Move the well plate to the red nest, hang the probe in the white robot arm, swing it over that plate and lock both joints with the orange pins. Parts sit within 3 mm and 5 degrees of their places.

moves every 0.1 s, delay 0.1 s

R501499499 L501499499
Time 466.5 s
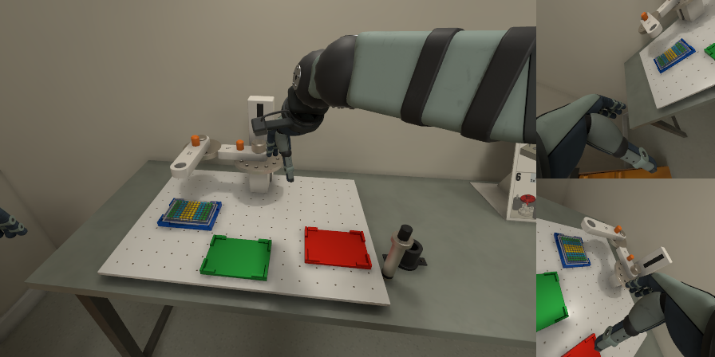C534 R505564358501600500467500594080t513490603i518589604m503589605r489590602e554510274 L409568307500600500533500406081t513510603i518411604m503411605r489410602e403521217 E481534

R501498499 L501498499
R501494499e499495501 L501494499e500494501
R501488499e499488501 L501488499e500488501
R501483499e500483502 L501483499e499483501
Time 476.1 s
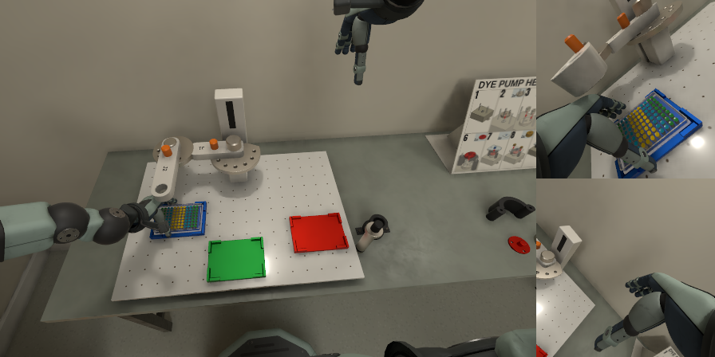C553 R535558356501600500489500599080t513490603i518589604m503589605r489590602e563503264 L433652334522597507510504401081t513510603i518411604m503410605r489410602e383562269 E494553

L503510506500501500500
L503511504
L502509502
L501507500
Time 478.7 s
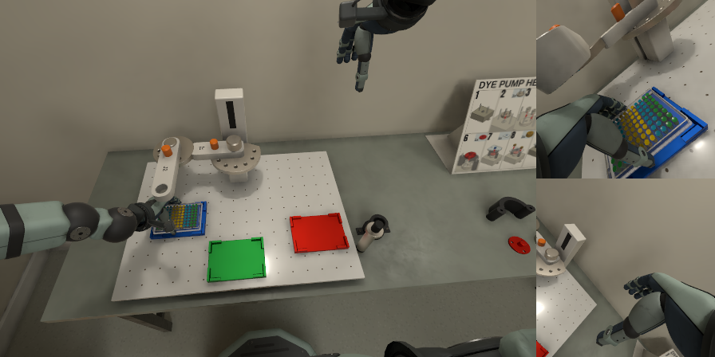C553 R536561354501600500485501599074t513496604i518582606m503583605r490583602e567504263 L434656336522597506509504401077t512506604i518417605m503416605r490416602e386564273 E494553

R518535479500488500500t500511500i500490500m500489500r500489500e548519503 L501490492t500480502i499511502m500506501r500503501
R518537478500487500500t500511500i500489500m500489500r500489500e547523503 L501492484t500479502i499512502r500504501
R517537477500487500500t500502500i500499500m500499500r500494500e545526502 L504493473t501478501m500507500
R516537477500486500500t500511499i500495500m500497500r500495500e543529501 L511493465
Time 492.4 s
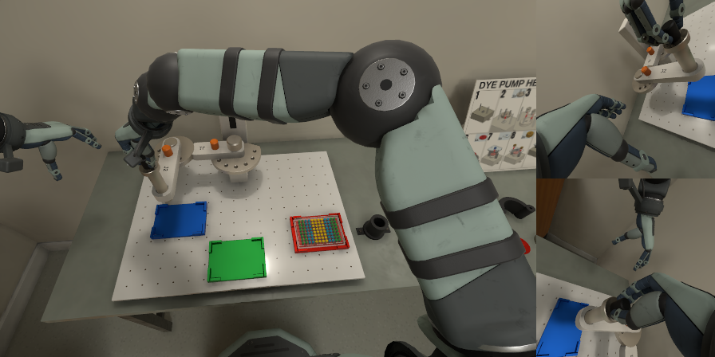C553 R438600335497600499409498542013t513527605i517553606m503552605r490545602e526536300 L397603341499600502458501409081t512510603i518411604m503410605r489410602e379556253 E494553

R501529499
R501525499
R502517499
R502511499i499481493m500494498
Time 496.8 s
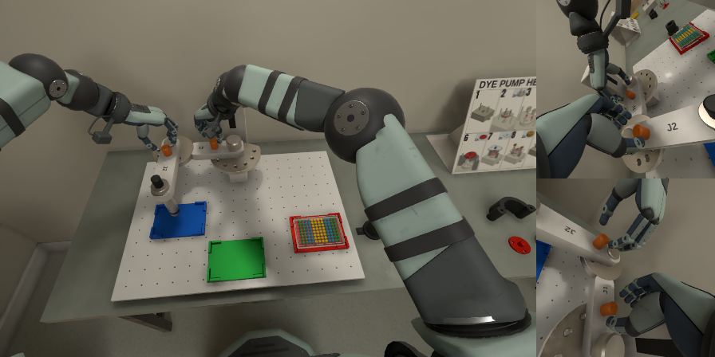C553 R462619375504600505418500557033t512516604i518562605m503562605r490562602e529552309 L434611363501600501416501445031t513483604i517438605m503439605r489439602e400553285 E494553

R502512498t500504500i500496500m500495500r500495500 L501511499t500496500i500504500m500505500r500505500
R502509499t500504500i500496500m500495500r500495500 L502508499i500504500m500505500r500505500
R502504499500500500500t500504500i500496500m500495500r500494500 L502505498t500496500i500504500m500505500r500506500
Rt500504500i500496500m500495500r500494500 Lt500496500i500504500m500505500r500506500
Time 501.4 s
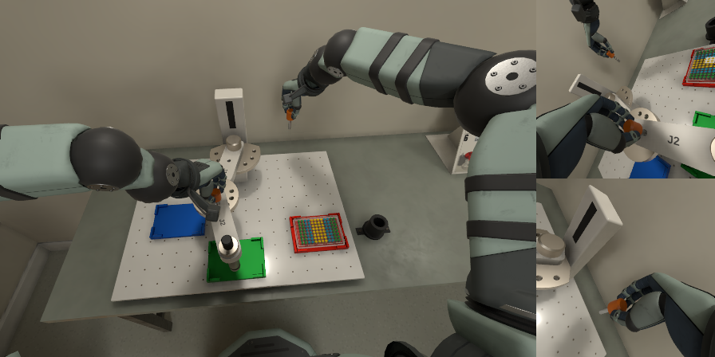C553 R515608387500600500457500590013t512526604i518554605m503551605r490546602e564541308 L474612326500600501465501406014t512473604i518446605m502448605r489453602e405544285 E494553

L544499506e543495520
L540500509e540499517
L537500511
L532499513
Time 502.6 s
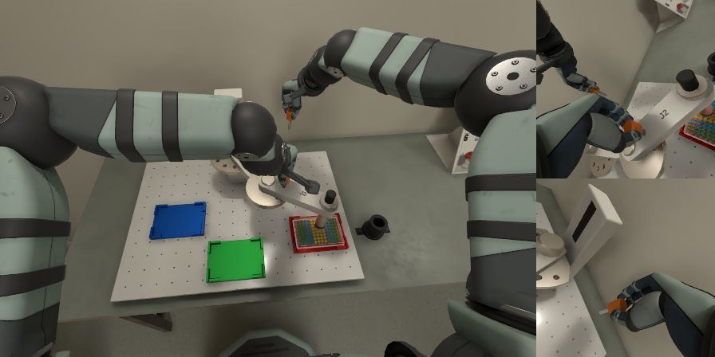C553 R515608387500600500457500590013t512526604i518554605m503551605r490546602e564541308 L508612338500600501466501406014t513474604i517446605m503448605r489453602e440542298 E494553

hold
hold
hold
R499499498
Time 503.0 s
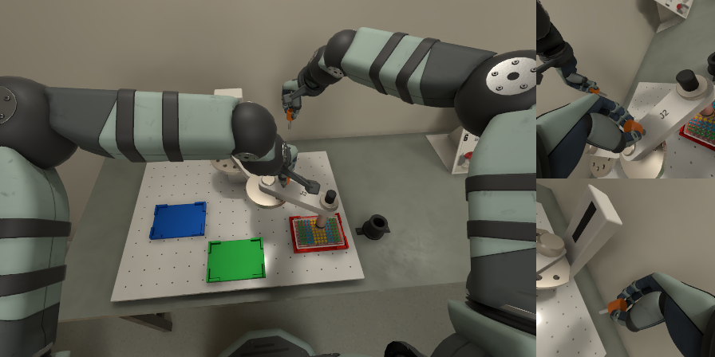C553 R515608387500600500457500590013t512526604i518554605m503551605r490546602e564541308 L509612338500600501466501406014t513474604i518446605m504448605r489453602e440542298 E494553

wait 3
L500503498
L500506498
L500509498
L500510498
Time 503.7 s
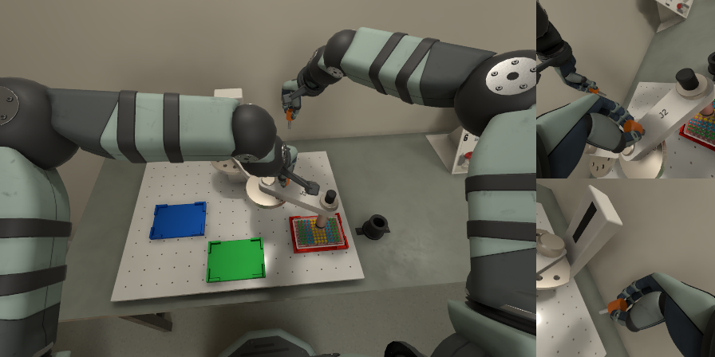C553 R514608387500600500457500590013t512526604i518554605m503551605r490546602e564541308 L508613338500600502466502406014t513474604i518447605m504448605r489453602e440542298 E494553

R500499499 L500509498
L501508498
L501505497
hold
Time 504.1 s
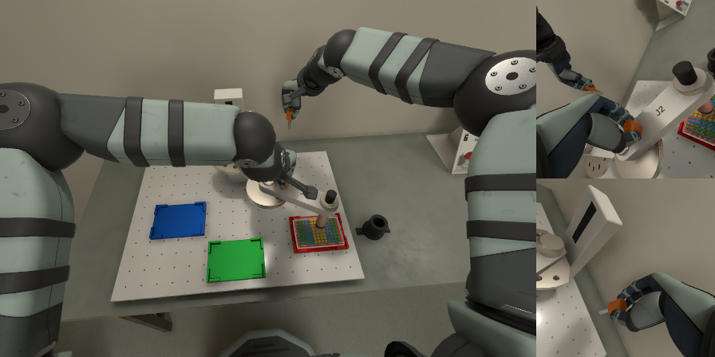C553 R514608387500600500457500590013t512526604i518554605m503551605r490546602e564541308 L508617338500600501466501406014t513474604i518446605m504448605r489453602e440544299 E494553

hold
Ri499485494 L500499498
hold
hold
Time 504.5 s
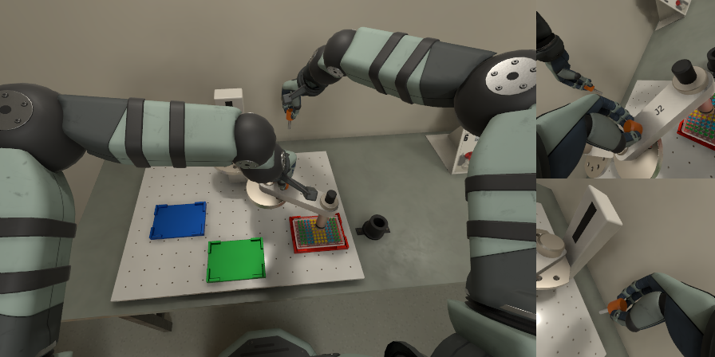C553 R514608387500600500457500590013t512526604i517554605m503551605r490546602e564541308 L508617338500600501466501406014t513474604i518446605m504448605r489453602e440544299 E494553

hold
L500499499
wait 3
R499499498 Lm500508497
R498499497500501500500 L500500497t501490497i499506498m500504499
R496499495500503500500 L501501497t500501500i500499500m501500500
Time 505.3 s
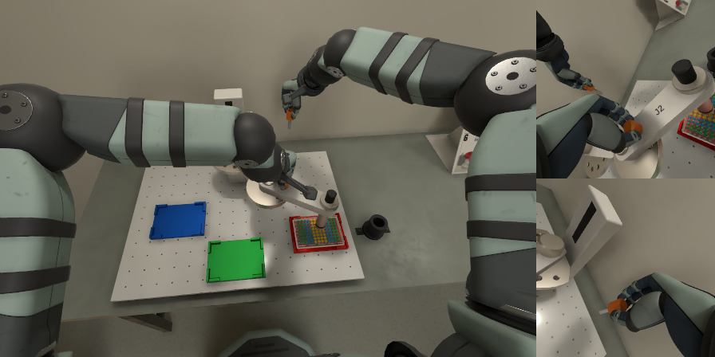C553 R514608387500600500457500590013t512526604i517554605m503551605r490546602e563541308 L508617338500600501465501406014t513474604i518446605m503448605r489453602e440544299 E494553

R494499493500504500500 Lm501499500r500499500
R491499491501505500500 Lt500501500
R488499489501507500500 Li500499500m500500499r500498500
R486499487500509500500 L500498498t501501500m500499500r500497500
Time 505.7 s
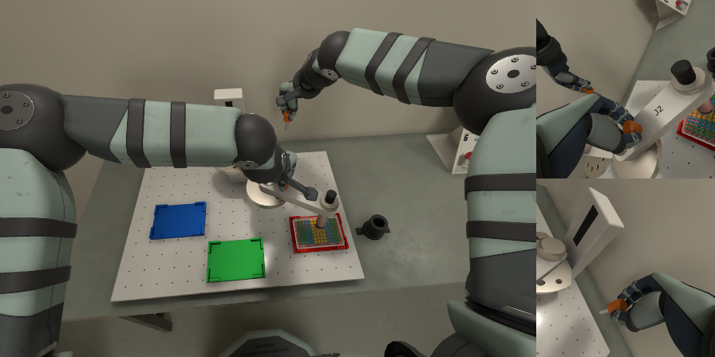C553 R512608384500600500463500593013t512526604i517554605m503551605r490546602e562540307 L509617338500600501466501406018t513476604i518445605m504446605r489452602e440544299 E494553

R484499486500510500500 L499491498t501506500i500495500m500495500r500494500
R484500485500510500500 L498482498t500510500i500491500m500491499r500489500
R484500485500510500500 L491474497t500511500i500488500m500488499r500485500
R484499485500510500500 L482471494500499501500t499508500m500491500r500488500
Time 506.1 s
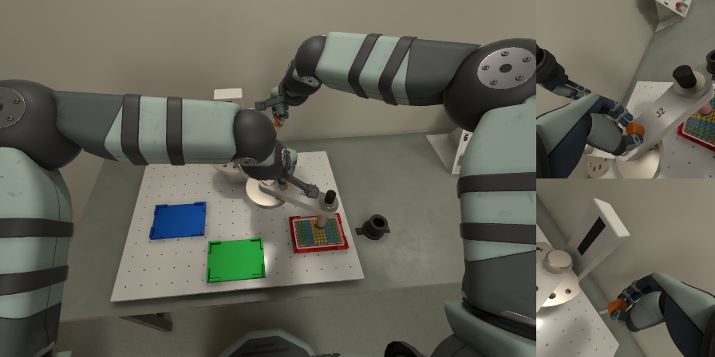C553 R506608379499600500476500597013t512526604i517554605m503551605r490546602e557538307 L508614338500600501465501406028t513481604i518440605m504440605r489446602e440542298 E494553

R483499485501510500500 L468477490500498500500t500505500i500496500m500496500r500491500
R483499485501509500500 L455486487500498500500e457495487
R483500486500509500500 L449490485500498500500e452500484
R483500486500510500500 L448492485500498500500e452501480
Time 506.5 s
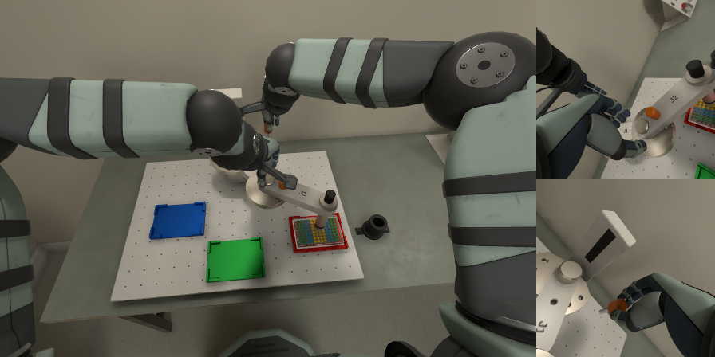C553 R499609374499600501491499600013t512526604i517554605m503551605r490546602e550536306 L496604334500600501467501405044t513489604i518432605m504432605r489432603e427537293 E494553

R483501486500510500500 L449492485500498501500e453502476
R483502486500508500500 L449492485500498501500e454505473
R483504488500506500500 L450492484500498501500e455508469
R484505491500504500500 L451492485500497501500e457510467
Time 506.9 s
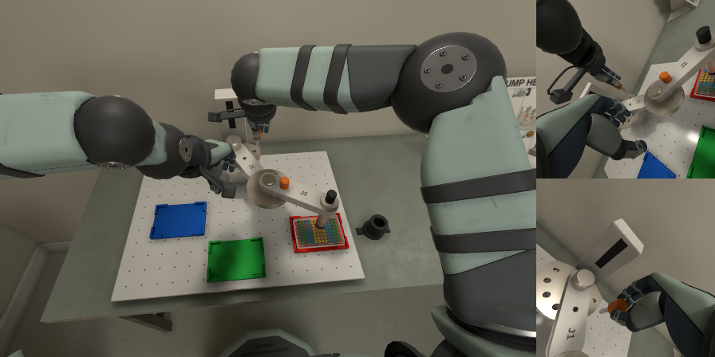C553 R492609368499600501504499600013t512526604i517554605m503551605r490546602e542536305 L474601328500600501470501405044t513489604i518432605m504432605r489432603e407537282 E494553

R486506493 L452492486
R488505495500501500500 L457493487500498500500
R492504496 L468495490500498501500
R496502497 L481496493
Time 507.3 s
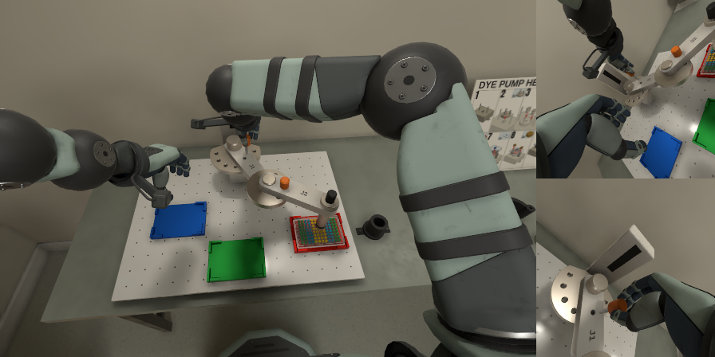C553 R485612365499600501509499600013t512526604i517554605m503551605r490546602e535538305 L453598322500600502473502404045t513489604i518432605m504432605r489432603e390543267 E494553

L493497497
hold
hold
hold
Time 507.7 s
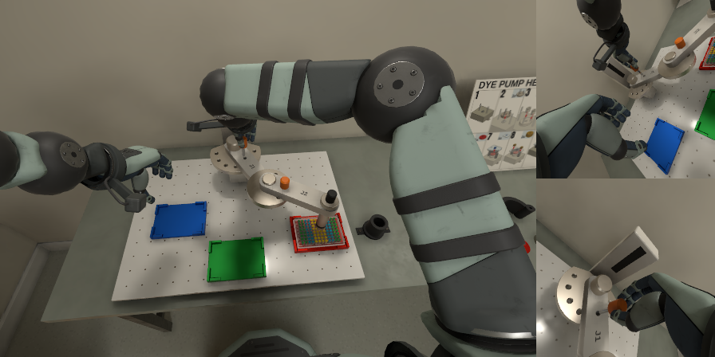C553 R484613365499600501509499600013t512526604i517554605m503551605r490546602e533539305 L448597321499600501474501403045t513489604i518432605m504432605r489432603e386544262 E494553

R500500498
R501501499
R502503499
R502505499
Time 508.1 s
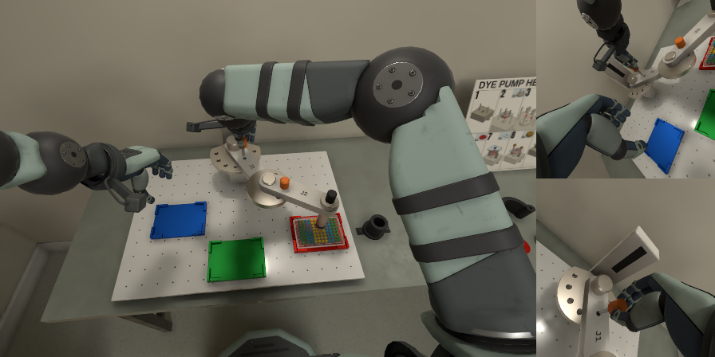C553 R484613365499600501509499600013t512526604i517554605m503551605r490546602e533539305 L448597320499600501474501403045t513489604i518432605m504432605r489432603e386544262 E494553

R502505499
R501504499500500499500
R501504499
R501505499
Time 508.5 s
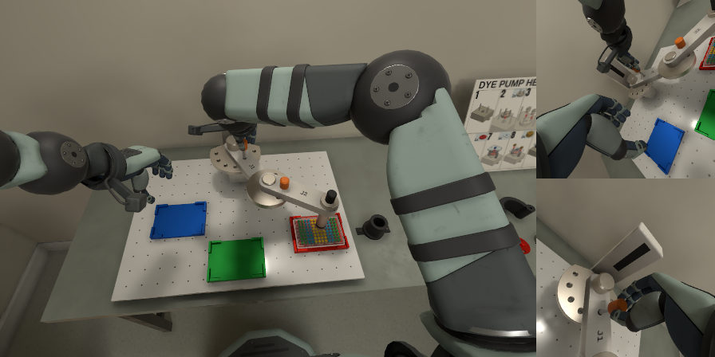C553 R484615365500600501509499600013t512526604i517554605m503551605r490546602e533540305 L448597320499600501474501403045t513489604i518432605m504432605r489432603e386544262 E494553

R501505499
R501505499
R502504499
R502504499
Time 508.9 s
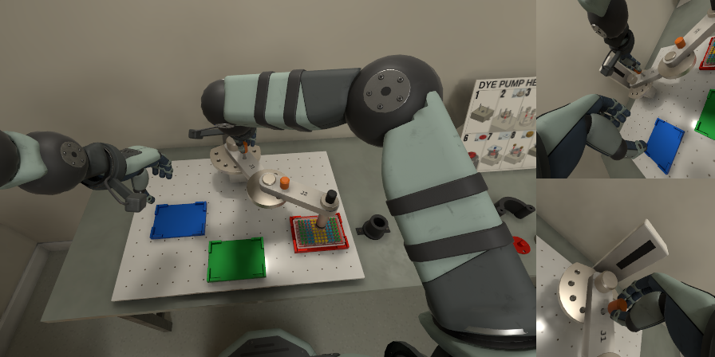C553 R484618365500600501509499600013t512526604i517554605m503551605r490546602e532541306 L448597320499600501474501403045t513489604i518432605m504432605r489432603e386544262 E494553

R501504499t501521492m501493497
R501505499
R501505499
R502505498
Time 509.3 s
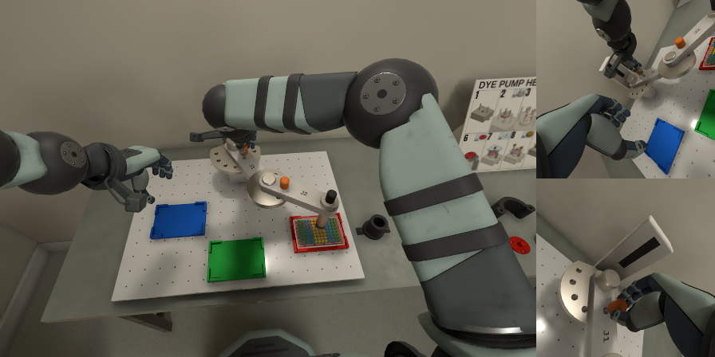C553 R484620365500600501509499600013t512526604i517554605m503551605r490546602e532542306 L448597320499600501474501403045t513489604i518432605m504432605r489432603e386544262 E494553

R502504499
R501504499
R501504499
R501504499
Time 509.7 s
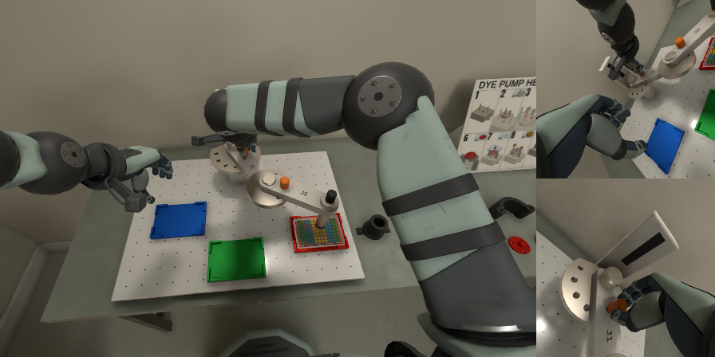C553 R484622365500600501509499600014t512526604i517553605m503551605r490546602e532543307 L448597320499600501474501403045t513489604i518432605m504432605r489432603e386544262 E494553

R501504499
R501505499
R501505499
hold
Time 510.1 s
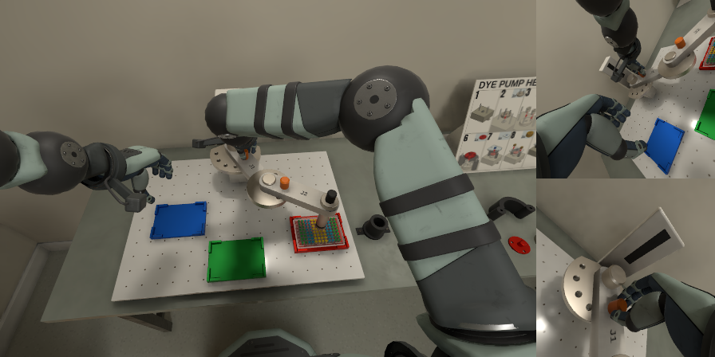C553 R484624365500600501509499600014t512526604i517553605m503551605r490546602e532545307 L448597320499600501474501403045t513489604i518432605m504432605r489432603e386544262 E494553

hold
hold
Rt501516495i500489496m501494498
Rt500506499i500496499m500498500
Rt500499500i500501500m500501500
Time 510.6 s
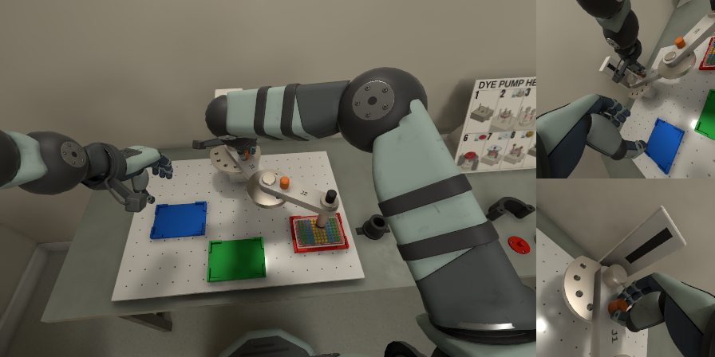C553 R484625365500600501509499600014t512526604i517553605m503551605r490546602e531545308 L448597321499600501474501403045t513489604i518432605m504432605r489432603e386544263 E494553

Rr500501500
Ri500501500m500501500r500502500
Rt500500499i500501500m500501500
Rt500498500i500503500m500503500r500504500
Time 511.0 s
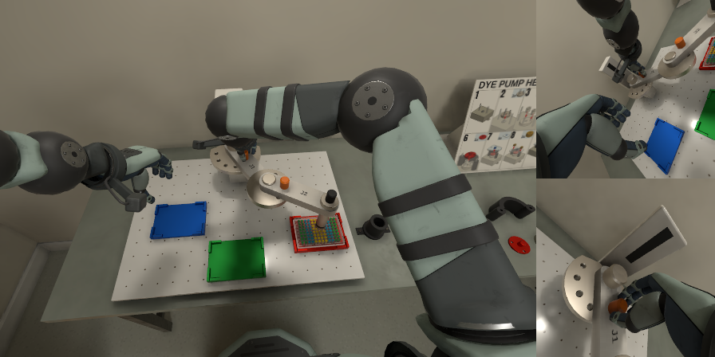C553 R484625365500600501509499600017t512523604i518555605m503552605r490547602e531545308 L448597321499600501474501403045t513489604i518432605m504432605r489432603e386544263 E494553

Rt500493500i499507500m500509500r500508500
Rt501492500i500508500m500510499r500513500
Rt501495500i500505500m500507500r500511500
Ri500501500r500508500
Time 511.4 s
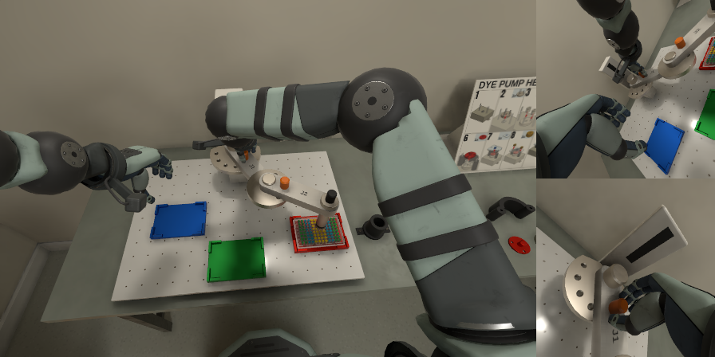C553 R484625365500600501509499600030t512518604i517561605m503560605r490555603e531545308 L448597320499600501474501403045t513489604i518432605m504432605r489432603e386544262 E494553

Ri500499500
R502498499
R502492499
R502484498
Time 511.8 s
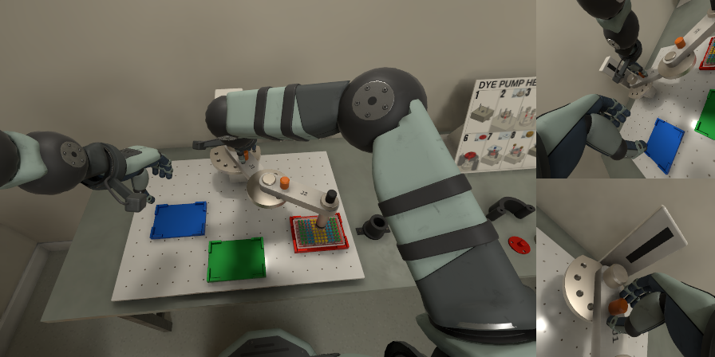C553 R484625365500600501509499600034t512516604i517562605m503563605r490563603e532545308 L448597320499600501474501403045t513489604i518432605m504432605r489432603e386544262 E494553

R503476497
R505470497e508488496
R513466494e516483495
R521464491
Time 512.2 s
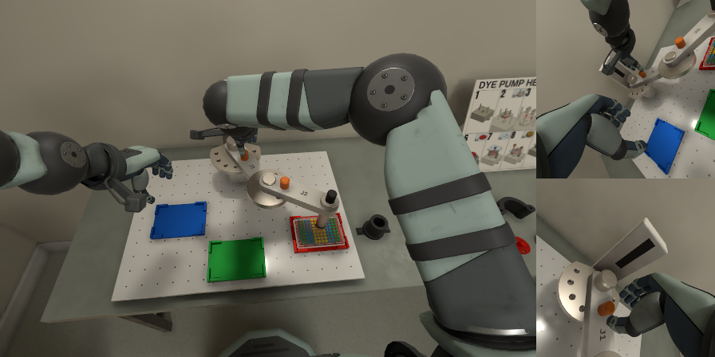C553 R485616365500600501509499600034t512516604i517562605m503563605r490563603e534540306 L448597320499600501474501403045t513489604i518432605m504432605r489432603e386544262 E494553

R528464488
R532467486
R531469486
R528472488
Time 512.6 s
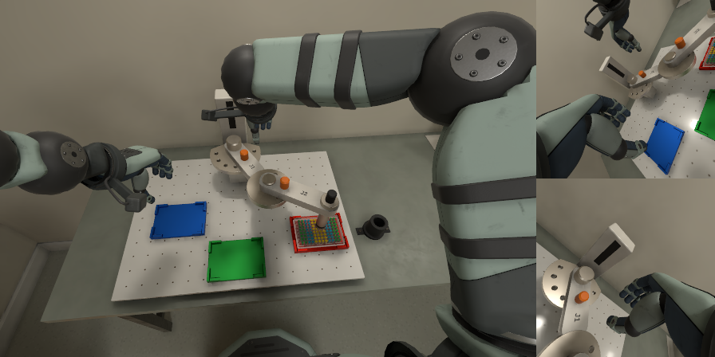C553 R495601360500600501509499600034t512516604i517562605m503563605r490563603e546529302 L448597321499600501474501403045t513489604i518432605m504432605r489432603e386544262 E494553

R520480491500500500500
R513487494
hold
R502498499
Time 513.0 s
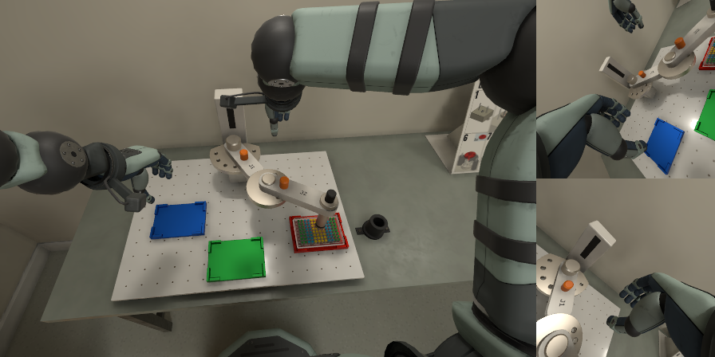C553 R504592357500600502509498600034t512516604i517562605m503563605r490563603e555524298 L448597321499600501474501403045t513489604i518432605m504432605r489432603e386544263 E494553

hold
hold
hold
hold
R502500499
